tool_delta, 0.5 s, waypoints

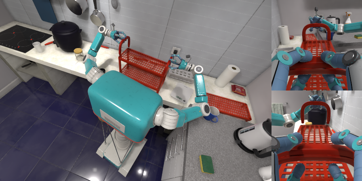R 334 618 806, -88 0 48, 35 69 63, 56, tips 0 -35 123, 35 0 123, 0 35 123, -35 0 123. L -44 582 1001, 88 0 -47, -33 -70 -64, 25, tips 0 17 122, 18 0 122, 0 -21 122, -20 0 123. Base. Camera 971, 7 79 62, 100 -9 0

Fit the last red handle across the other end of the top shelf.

R500500500500500500501t500500500i499500500m500500500r500500500 L490496500501501499485t498472481i470508479m490531480r540507468
